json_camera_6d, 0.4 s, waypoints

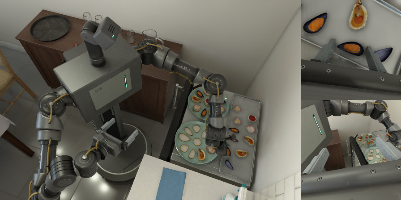R -109 111 920, 55 -55 63, 84 35 -43, 110. L 449 296 1309, 60 48 64, -9 84 -53, 70. Base. Camera 1256, 0 -54 -84
{"right": {"position": [-0.109, 0.111, 0.920], "rotation": [-0.012, -0.763, -0.647, 0.835, 0.348, -0.426], "gripper": 0.110}, "left": {"position": [0.449, 0.296, 1.309], "rotation": [0.794, -0.262, -0.549, -0.093, 0.840, -0.535], "gripper": 0.070}, "base": [0.000, 0.000, 0.000]}

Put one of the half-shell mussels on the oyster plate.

{"right": {"position": [-0.109, 0.111, 0.920], "rotation": [-0.012, -0.763, -0.647, 0.835, 0.348, -0.426], "gripper": 0.110}, "left": {"position": [0.449, 0.296, 1.309], "rotation": [0.794, -0.262, -0.549, -0.092, 0.840, -0.535], "gripper": 0.058}, "base": [0.000, 0.000, -0.001]}
